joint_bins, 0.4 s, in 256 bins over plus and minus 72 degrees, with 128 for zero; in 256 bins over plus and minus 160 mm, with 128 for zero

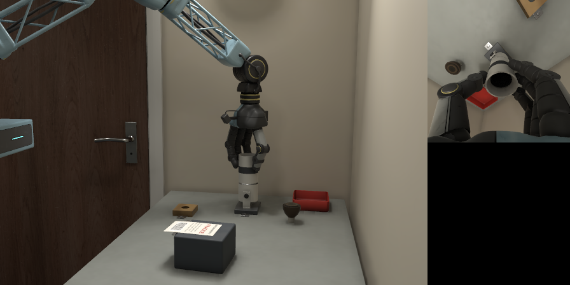R joints -28 52 3 75 -3 53 -99, 765 413 992, 0 1 -100, -65 76 0, 53, tips 0 -34 175, 30 27 176, 0 42 178, -30 27 177. Torso joints 597. Camera 858 -1001 1272, -14 98 -15, 99 14 0

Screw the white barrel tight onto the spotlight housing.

119 128 113 128 143 128 192 63 128 122 131 128 132 129 128 132 129 128 131 129 128
